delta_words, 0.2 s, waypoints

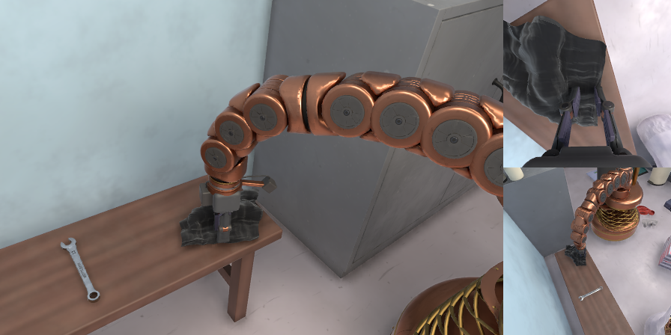R -4 677 630, 0 100 0, 26 0 -97, 25. Camera 1023, 6 62 78, 100 -9 0

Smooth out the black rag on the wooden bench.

R down 2
